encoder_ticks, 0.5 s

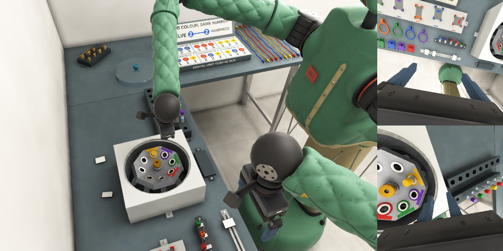R joints 108 27 -116 108 -85 89 -97, 709 -85 167, -1 -36 -93, -10 -93 36, 31. L joints 109 71 -94 123 103 -99 53, 609 375 351, 0 0 -100, 0 -100 0, 110. Torso joints 682. Base. Camera 853 607 947, -23 -65 -73, -95 31 2
3271,2352,726,3277,1083,3059,941,31,3292,2856,984,3446,3219,925,2647,110,682,0,0,2048

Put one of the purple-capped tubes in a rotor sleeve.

3280,2545,727,3438,1051,2980,1016,32,3291,2857,983,3445,3218,925,2644,110,683,0,0,2048
